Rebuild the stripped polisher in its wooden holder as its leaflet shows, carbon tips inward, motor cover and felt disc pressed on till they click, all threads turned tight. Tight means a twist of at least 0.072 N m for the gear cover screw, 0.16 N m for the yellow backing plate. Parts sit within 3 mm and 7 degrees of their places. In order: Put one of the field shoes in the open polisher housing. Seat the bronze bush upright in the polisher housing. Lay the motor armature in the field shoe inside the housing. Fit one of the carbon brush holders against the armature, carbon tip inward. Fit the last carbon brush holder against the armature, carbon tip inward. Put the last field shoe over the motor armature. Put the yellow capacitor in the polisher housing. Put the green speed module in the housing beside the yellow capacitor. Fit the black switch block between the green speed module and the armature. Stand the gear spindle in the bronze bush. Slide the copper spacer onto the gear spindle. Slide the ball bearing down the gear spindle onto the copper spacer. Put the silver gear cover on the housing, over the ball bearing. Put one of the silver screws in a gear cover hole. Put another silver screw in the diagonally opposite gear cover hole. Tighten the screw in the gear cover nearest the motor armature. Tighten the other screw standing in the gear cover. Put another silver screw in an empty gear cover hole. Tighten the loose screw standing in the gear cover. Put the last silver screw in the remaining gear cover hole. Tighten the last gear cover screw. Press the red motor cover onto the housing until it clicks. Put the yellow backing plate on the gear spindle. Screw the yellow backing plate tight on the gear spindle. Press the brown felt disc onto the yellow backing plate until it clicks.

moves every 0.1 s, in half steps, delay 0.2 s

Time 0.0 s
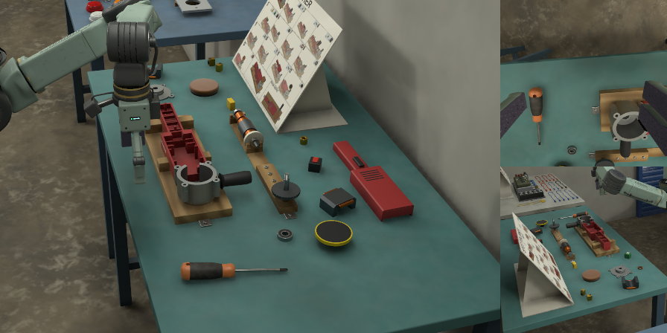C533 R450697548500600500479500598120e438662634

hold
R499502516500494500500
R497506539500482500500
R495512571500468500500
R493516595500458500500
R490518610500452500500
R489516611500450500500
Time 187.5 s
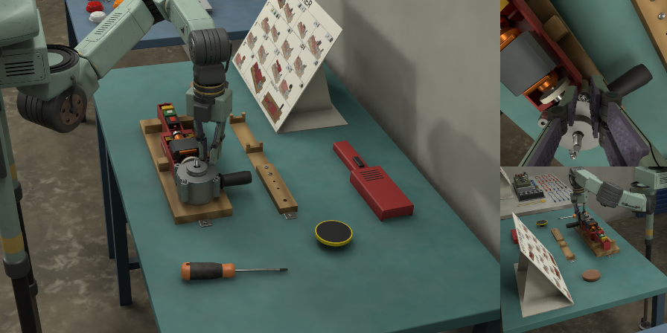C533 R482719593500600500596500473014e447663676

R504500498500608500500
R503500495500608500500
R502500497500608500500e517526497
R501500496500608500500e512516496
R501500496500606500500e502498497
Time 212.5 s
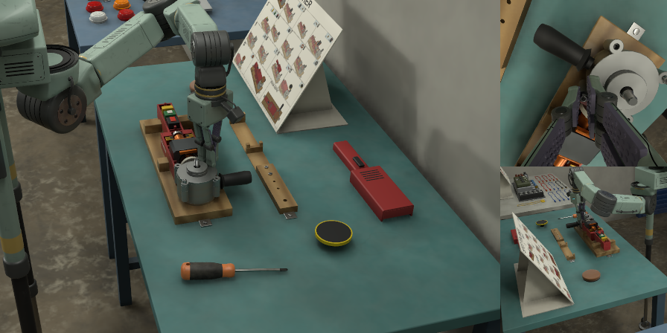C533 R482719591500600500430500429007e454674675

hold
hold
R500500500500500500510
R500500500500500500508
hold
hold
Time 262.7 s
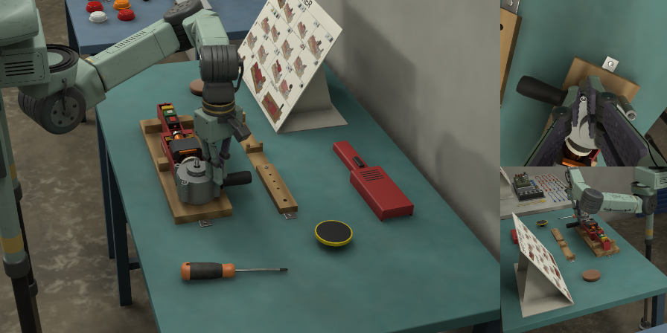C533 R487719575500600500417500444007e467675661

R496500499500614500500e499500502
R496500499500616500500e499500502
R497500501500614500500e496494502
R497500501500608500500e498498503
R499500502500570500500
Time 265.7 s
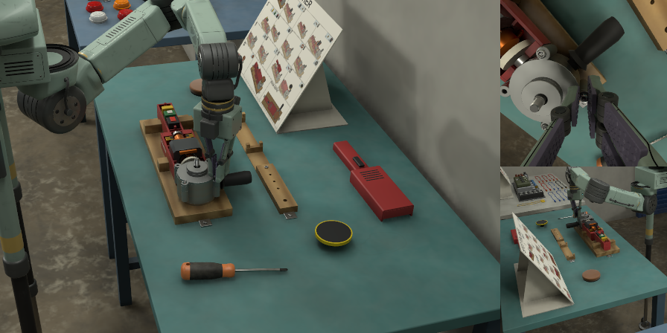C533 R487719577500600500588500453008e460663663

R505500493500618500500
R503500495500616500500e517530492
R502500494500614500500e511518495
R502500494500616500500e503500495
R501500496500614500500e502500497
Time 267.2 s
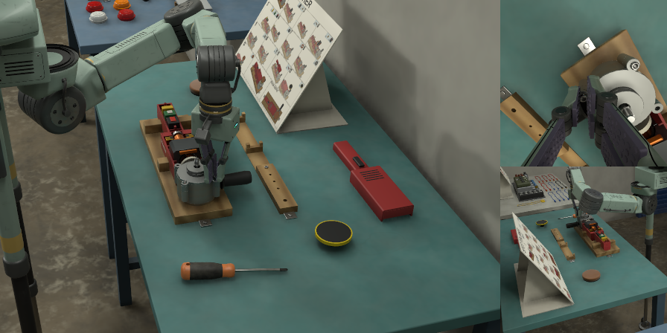C533 R486719574500600500409500542007e468675661

hold
hold
hold
R504498498500454500510
R505498496500408500507
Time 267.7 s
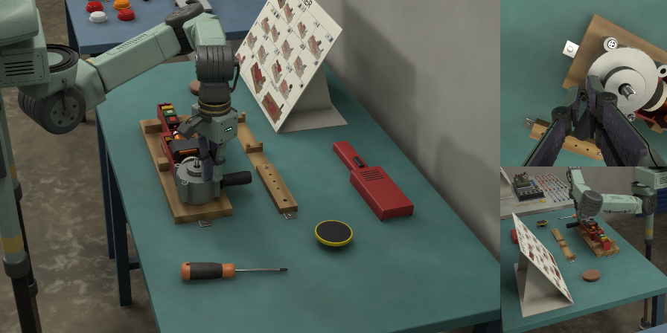C533 R485719575500600500434500575007e468677661

R505498496500386500500
R506498499500382500500
R506498502498384499500e484470501
R506500502498384499500e490482500
R504500501500384500500e497496501
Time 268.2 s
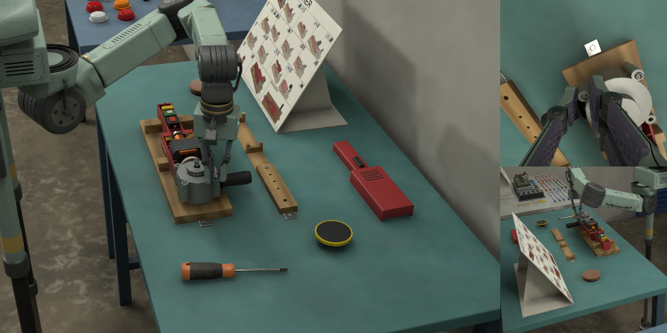C533 R486718574500600500400500503015e465668661

R505500503500382500500e497496501
R502500504500384500500e502508504
R502500504500384500500e495494504
R502500504500384500500e498502503
R501500506500386500500e497502505
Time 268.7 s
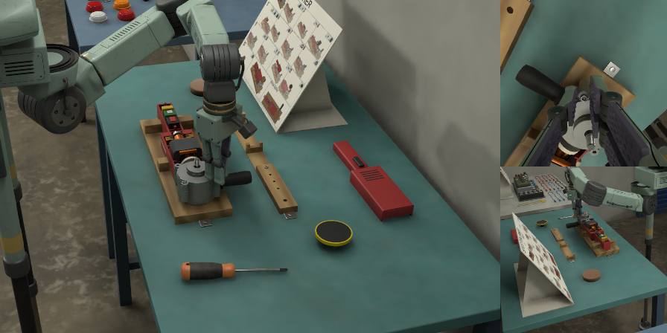C533 R487718575500600500447500415015e464666662

R500500507500386500500e499508504
R498500506500386500500e495496504
R497500505500386500500e497500505
R497500505500384500500e493492503
R498502503500384500500e496498502
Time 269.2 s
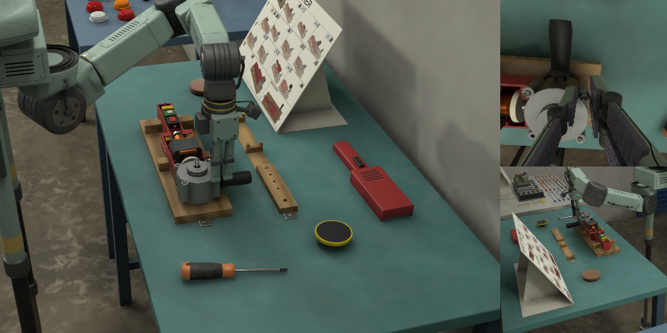C533 R488718576500600500545500410015e463666663

R496502502500398500485
R498502499500476500500e503504499
R501500498500558500500
R505502496500606500500
R505500496500618500500e529554493
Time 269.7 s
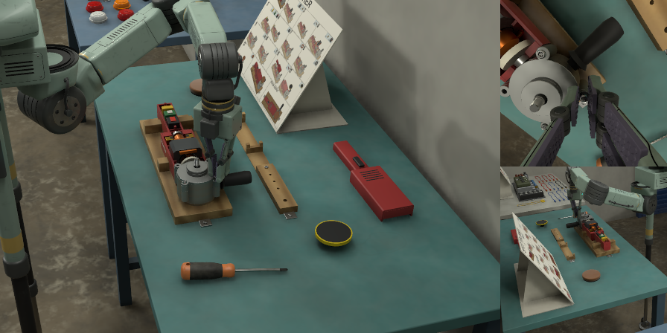C533 R487719577500600500588500453008e461665663

R503500495500616500500
R503500495500616500500e511518495
R502500494500616500500e503500495
R502500494500614500500e499492497
R500500493500614500500e503502499
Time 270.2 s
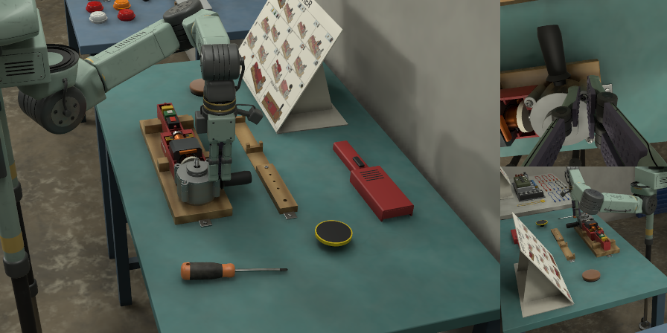C533 R487719576500600500505500400007e467675662

R499500494500614500500e501498498
R499500494500614500500
R498500496500616500500e501498498
R498500496500616500500e501500498
R497500498500616500500e496492502
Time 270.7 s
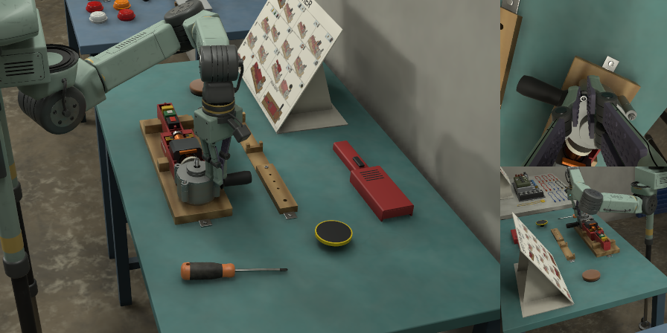C533 R487719575500600501418500443007e468675661

R497500498500618500500e502506501
R496500499500616500500e497494501
R497500501500614500500e501506503
R497500501500606500500e494492505
R499500502500570500500e492486504
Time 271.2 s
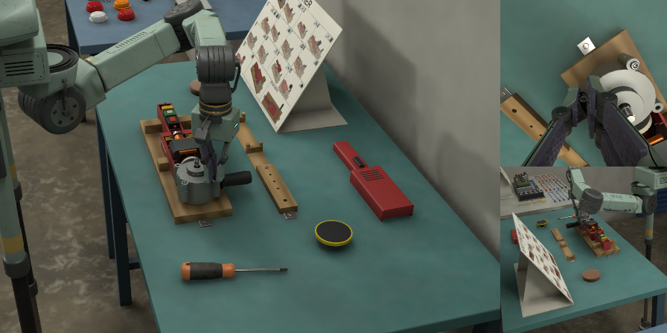C533 R486719574500600501409500542007e468675661

hold
hold
hold
R504500498500454500510
R505498496500408500507
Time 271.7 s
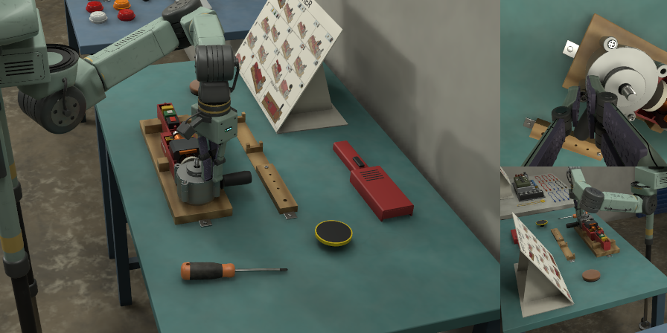C533 R485719575500600500434500575007e467674662

R505498496500384500500
R504498498498384499500e488476499
R507498500498386499500e496494499
R506500502500384500500e502506501
R505500503500384500500e497496501
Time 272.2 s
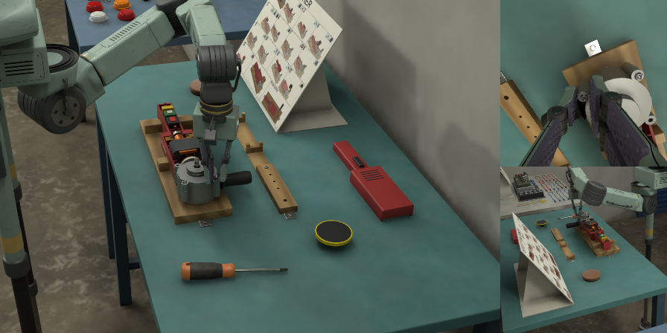C533 R486718574500600500400500502014e464666661

R503500502500384500500e499498502
R505498503500384500500e495494504
R504500505500384500500e498500503
R501500506500384500500e499506504
R499500504500384500500e497502508
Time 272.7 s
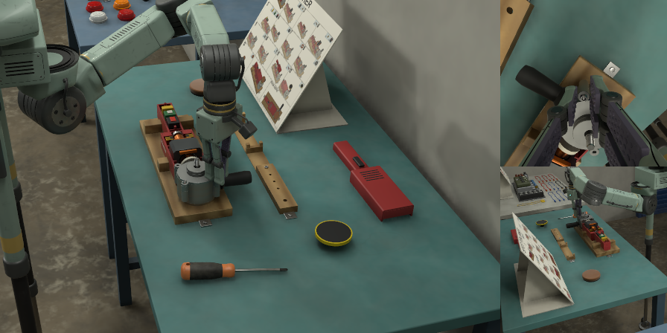C533 R488718575500600500446500416014e463666661

R499500504500386500500e497500505
R498500506500384500500e494496505
R498500506500384500500e498506506
R497500505500382500500e494496505
R496502502500384500500e498502503
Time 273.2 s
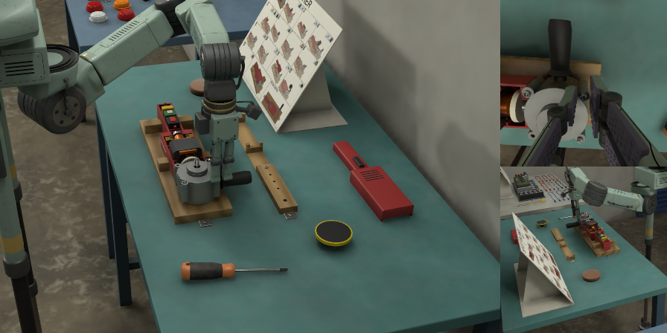C533 R488718576500600500544500410014e463666663

R496504502500398500485e496496502
R500502500500474500500
R503500499500558500500
R505500496500606500500e527552496
R505500496500616500500
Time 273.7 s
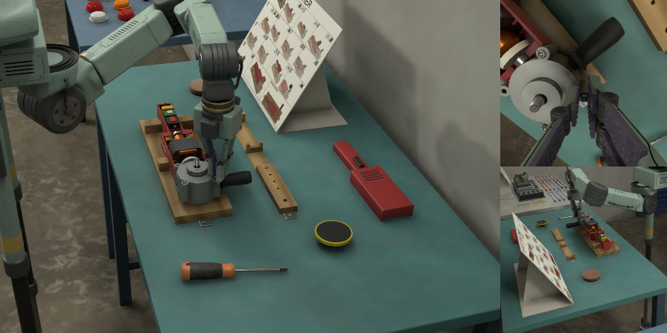C533 R487719577500600500588500452008e462666663

R503500495500616500500e516528494
R503500495500614500500e509512494
R502500494500616500500e502498497
R502500494500614500500e502500497
R499500494498614499500e499496497
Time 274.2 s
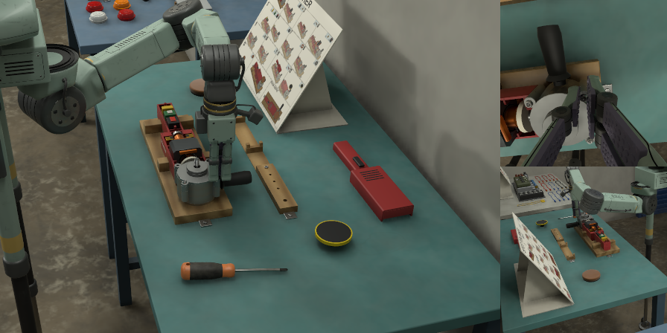C533 R488719576500600501505501400007e467675662

R499500494500616500500e504504498
R498500496500614500500e501498498
R498500496500616500500e501500498
R497500498500618500500e498494499
R497500498500616500500e500500500
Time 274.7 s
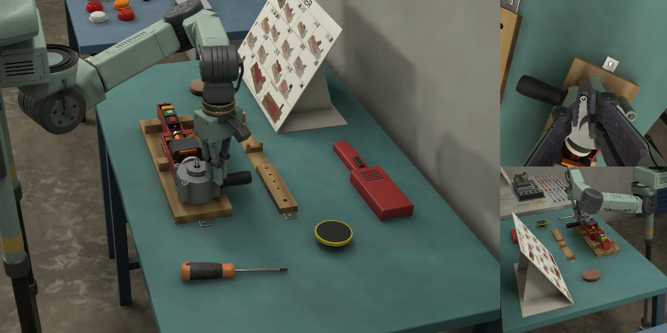C533 R487719575500600500418500443007e468675661

R496500499500616500500e503508499
R496498499500618500500e502506501
R497498501500616500500e502506501
R497498501500608500500e495492504
R499498502500570500500
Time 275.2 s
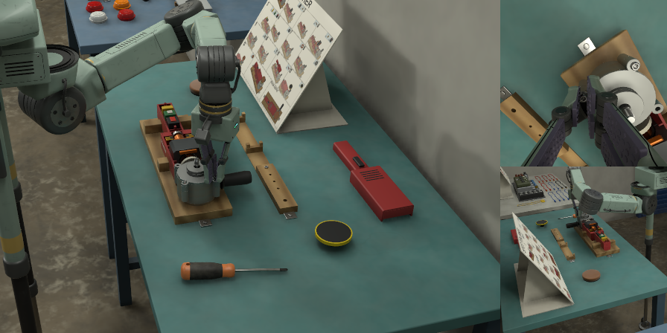C533 R486719574500600500409500542007e468675661

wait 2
R501498498500500500500
hold
R501498498500492500510
R504498498500454500507
R505498496500410500500
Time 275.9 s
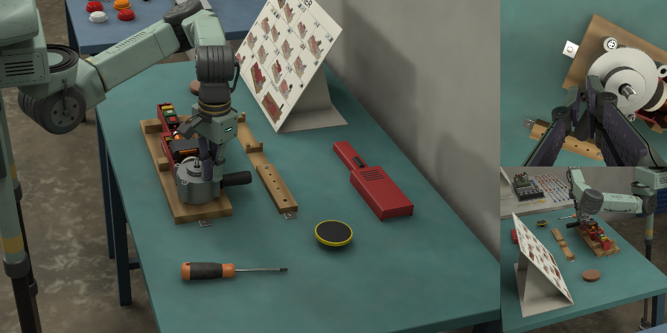C533 R485719575500600500434500575007e467675662

R504498498500388500500
R506498499500384500500e484462499
R506498502500386500500e490480500
R506500502498386499500e497496501
R504500501498386499500e498500503
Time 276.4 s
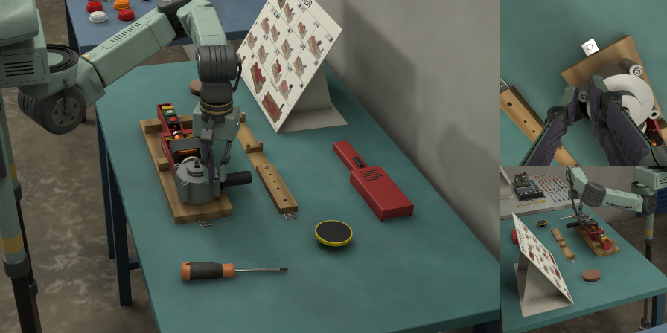C533 R486718574500600501401500512015e464667661

R503500502500386500500e503508502
R504500505500384500500e497496501
R504500505500384500500e499502502
R501500506500386500500e493492503
R501500506500384500500e498502503
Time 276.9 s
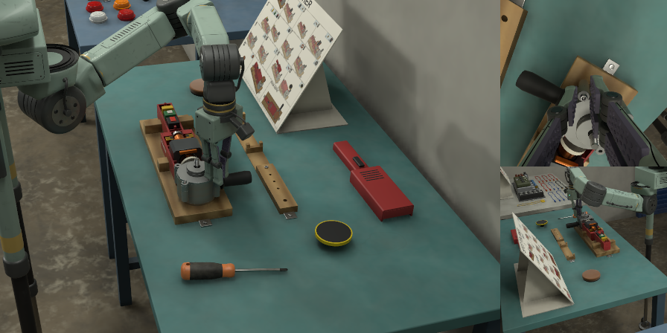C533 R488718575500600500438500421015e464666662

R499498504500386500500e495498504
R499500504500384500500e499506504
R498500506500384500500e495496504
R497500505500382500500e497500505
R495502504500384500500
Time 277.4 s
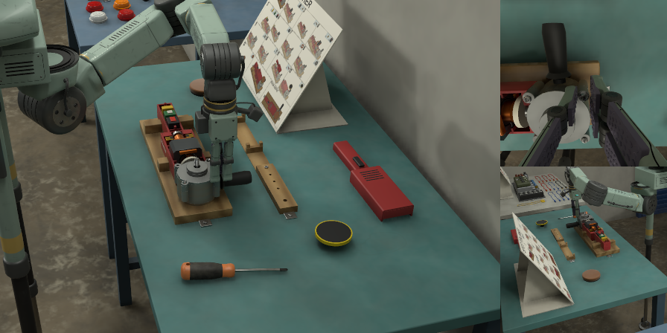C533 R488718576500600500534500406015e463666663

R496504502500400500485e498500503
R497502501500476500500e515532503
R501502498500556500500
R505502496500604500500
R505502496500614500500
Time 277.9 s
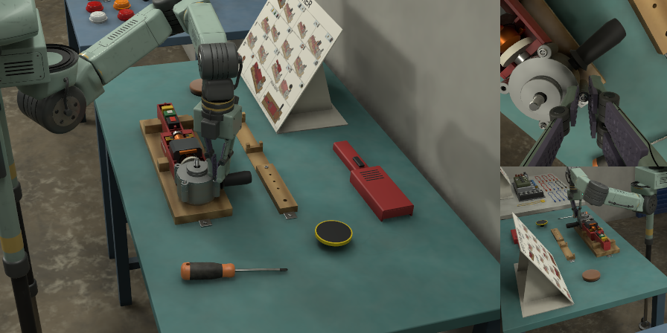C533 R487719577500600500591500459008e462667664

R503500495500614500500e513524495
R503500495500614500500e510514492
R502500494500616500500e502494494
R502500494500612500500
R499500494500614500500e502500497
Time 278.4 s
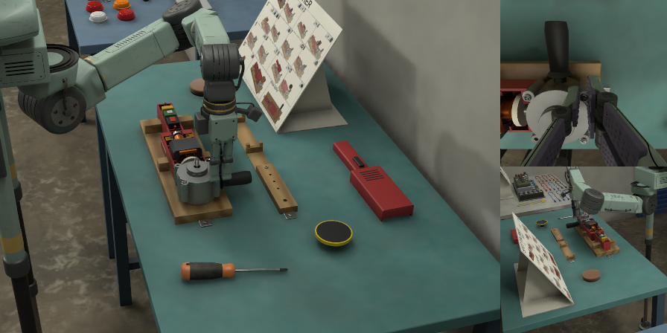C533 R488719576500600500518500402008e467675662

R499500494500612500500e502500497
R496500495500612500500e499492497
R495500497500614500500e501500498
R496500499500612500500e499498502
R496500499500614500500e500502500
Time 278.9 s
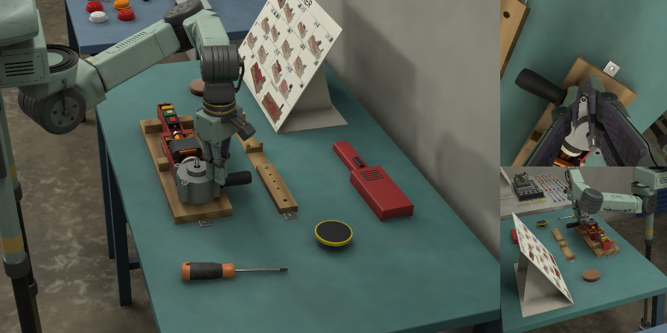C533 R487719574500600500427500432008e468675661

R496500499500614500500e503508499
R497500501500606500500e499500502
R499500502500568500500
R500500500500528500500
hold
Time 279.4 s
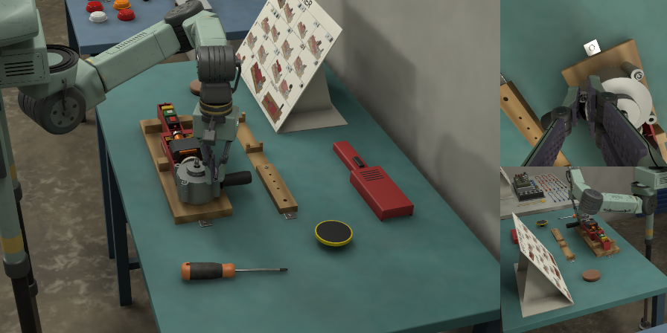C533 R486719574500600500403500523008e468675661

hold
R503500499500514500500
R500500500500526500500
R500500500500534500500e502506501
R500500500499534497500e494490501
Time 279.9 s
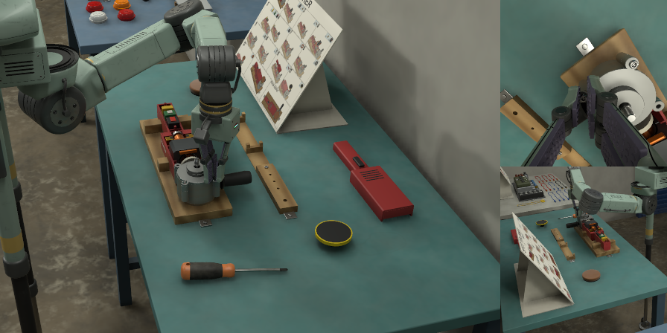C533 R486719574500600500407500538007e468675661

R500500500501534498500e491478503
R502500501500534500500
R502500501500534500500
R502500501498532499500
R503500499498520499500
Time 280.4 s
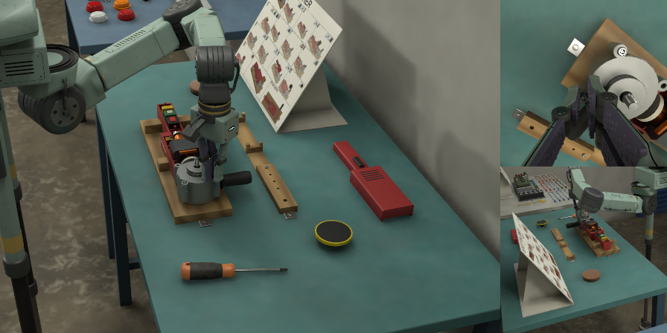C533 R485719575500600501423499564007e467674661

R501500498500508500500
hold
hold
R501500498500500500510
R501500498498500499508
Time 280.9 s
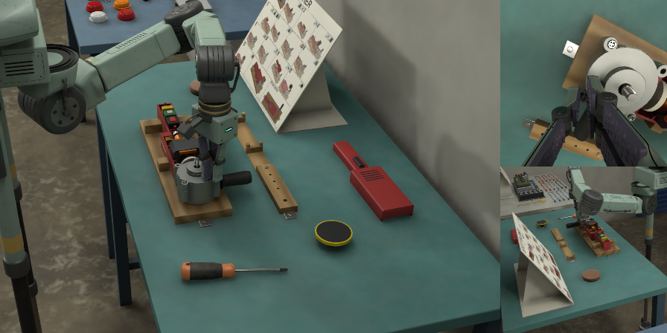C533 R485719575500600500434500575007e468676661

hold
R500500500500498500500
hold
hold
R500484500
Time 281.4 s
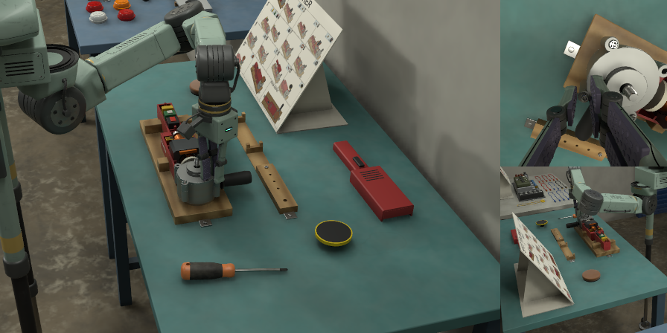C533 R485719575500600500434500575015e468676661

R501464503
R504438508500494500500
R515430517500484500500
R534462543500462500500
R553504568500438500500
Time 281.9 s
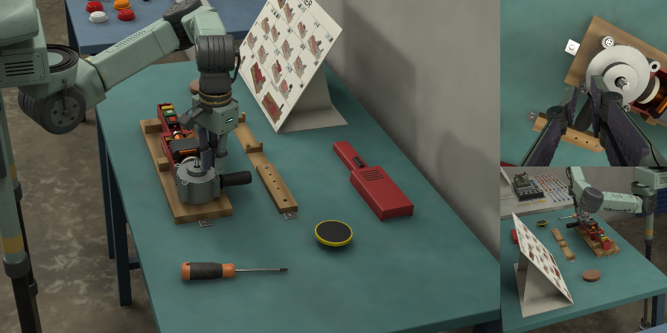C533 R486712575500600500432500574015e467673661

R568532585500424500500
R569536586500420500500
R568540585500418500500
R565546581501420498500
R558556574501434498500
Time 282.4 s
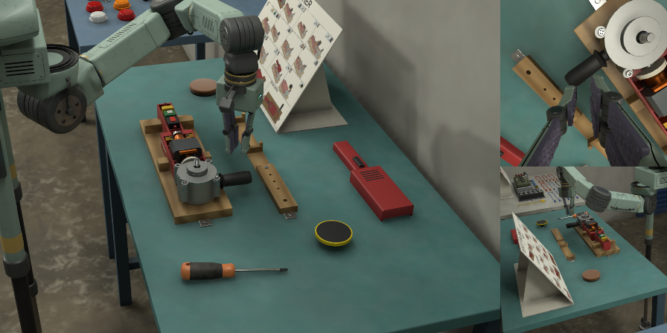C533 R499711592500600500404500530015e459671670

R547564559501450498500
R532560541501466498500
R521546526501478498500
R513526513500488500500
hold
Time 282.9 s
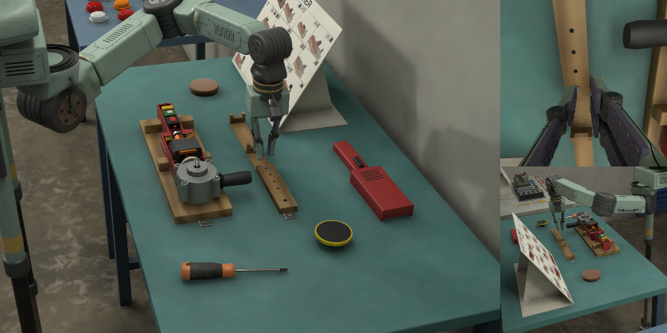C533 R513726609500600500403500476016e454675676

hold
R498500499
hold
hold
R500518500
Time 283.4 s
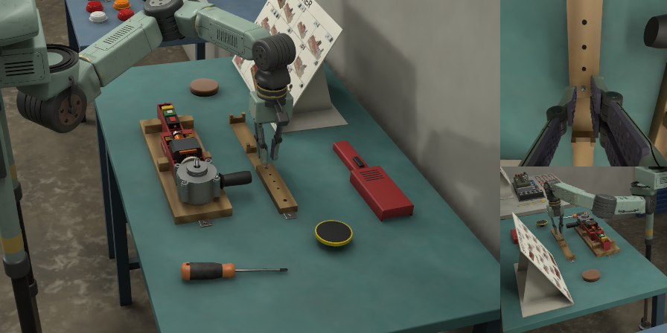C533 R514729610499600500404500471016e454677677

R500534500
R500538500
R500528500
R498514499
R498506499
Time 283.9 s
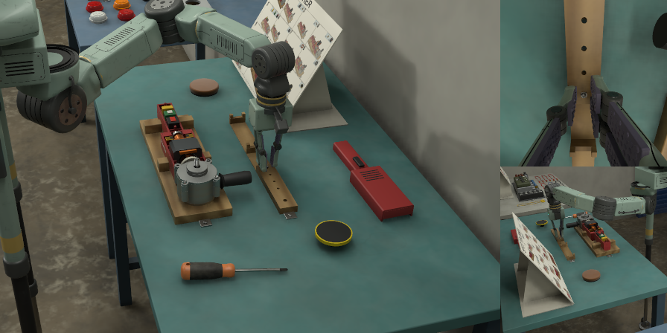C533 R514734610499600500404500471015e454679677

hold
R500504500500500500492
R500504500500500500492
R500504500500500500492
R500502500500500500490
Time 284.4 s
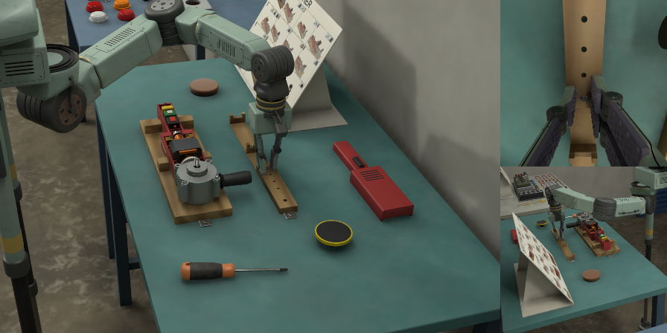C533 R514736610500600500404500471015e454680678

hold
hold
hold
hold
R500486500
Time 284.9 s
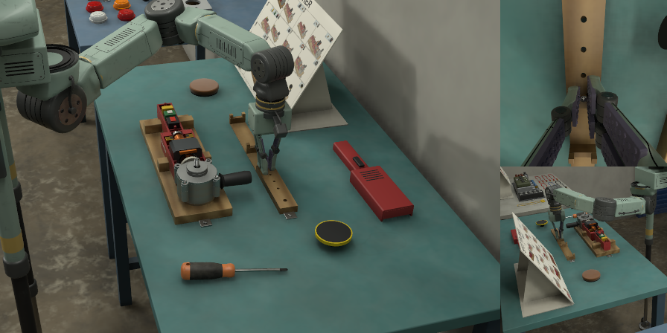C533 R514736610500600500404500471008e454680678

R498468499
R484442491500494500500
R464426482500488500500
R441422469500482500500
R423426460500478500500
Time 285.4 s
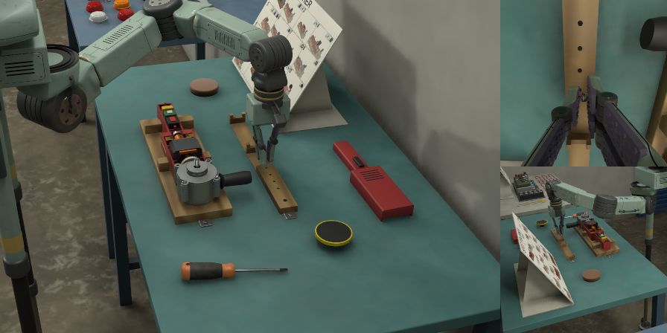C533 R512728609500600500405500469008e453677677

R411438453502472501500
R406448453501470503500
R403454450498468503500e489476495
R401458449499468502500e495482494
R398472447499466502500e505488489
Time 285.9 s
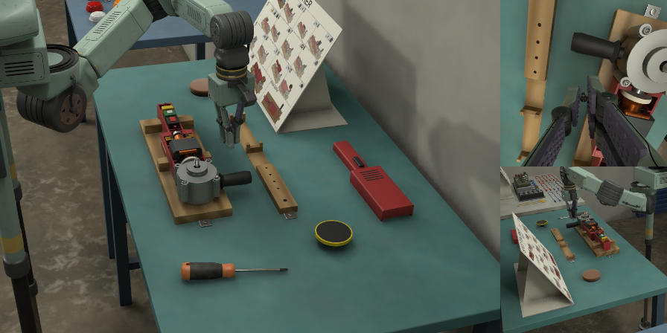C533 R491711599501600501414501448008e447663676

R401488447501468503500e511490488
R422520458498476503500e518510491
R454546476498486503500e529536496
R477546487499492502500e528542505
R492530494
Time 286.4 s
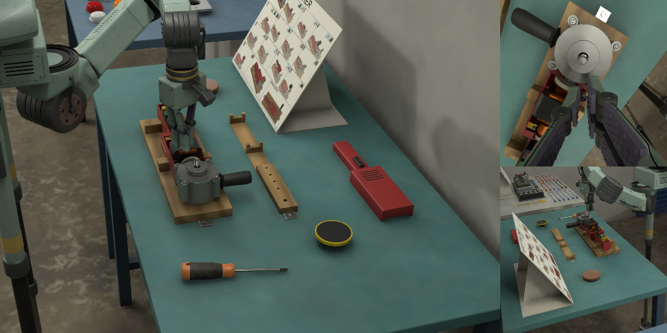C533 R468709587501600500430501429008e448660674

R498512499
hold
hold
hold
R500502500
R502504501
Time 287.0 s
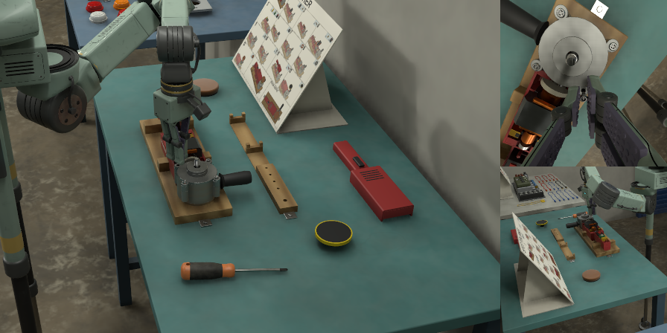C533 R466714586500600500432500427008e451666674

R502508501
R502510501
R500510500
R500510500
R500512500
